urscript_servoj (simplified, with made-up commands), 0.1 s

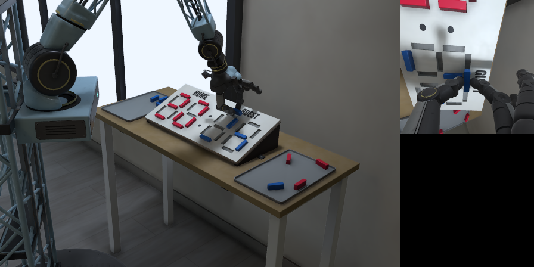R joints -20 31 1 123 37 3 -52, 664 239 138, 36 18 -91, 73 56 40, 10, tips 0 -19 176, 30 111 168, 0 15 178, -30 111 168. Torso joints 523. Base. Camera 331 -1405 822, 11 90 -43, 99 -12 1
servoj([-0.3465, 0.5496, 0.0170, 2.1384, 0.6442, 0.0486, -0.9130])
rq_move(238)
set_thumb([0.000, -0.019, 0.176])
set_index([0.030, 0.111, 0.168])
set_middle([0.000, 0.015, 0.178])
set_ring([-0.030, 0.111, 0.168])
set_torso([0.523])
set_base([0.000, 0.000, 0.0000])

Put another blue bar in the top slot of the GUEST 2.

servoj([-0.3749, 0.5612, 0.0369, 2.1516, 0.6661, 0.0096, -0.8835])
rq_move(255)
set_thumb([0.000, -0.015, 0.175])
set_middle([0.000, 0.009, 0.176])
set_ring([-0.030, 0.110, 0.168])
set_base([0.000, 0.000, 0.0003])
